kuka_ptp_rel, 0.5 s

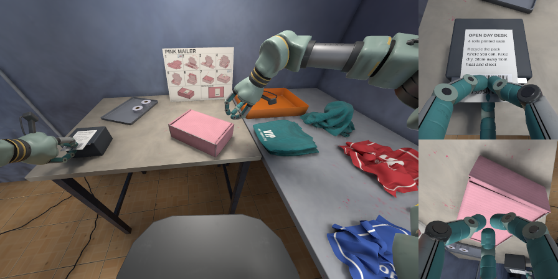R joints 119 33 -109 91 -85 72 72, 576 -101 1005, 25 36 -90, -78 63 4, 8, tips 0 -12 146, 10 5 147, -10 6 147. L joints 129 96 -122 124 -139 66 -35, 480 492 935, 76 7 -64, 41 -83 39, 6, tips 0 7 148, 8 -4 147, -15 -9 148. Torso joints 249. Base. Camera 108 -1 1292, 74 -2 -67, -2 -100 0

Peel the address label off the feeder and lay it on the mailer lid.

R: PTP_REL {A1 -0.01, A2 -0.05, A3 0.00, A4 -0.06, A5 0.01, A6 0.02, A7 -0.01}
R: GRIP(8.4)
L: PTP_REL {A1 0.05, A2 -0.08, A3 0.11, A4 -0.06, A5 0.12, A6 0.13, A7 -0.09}
L: GRIP(7.9)
L: SET_thumb({thumb_x 0.0, thumb_y -14.8, thumb_z -9.6})
L: SET_index({index_x -16.9, index_y 10.3, index_z -14.4})
L: SET_middle({middle_x 21.2, middle_y 12.1, middle_z -13.0})
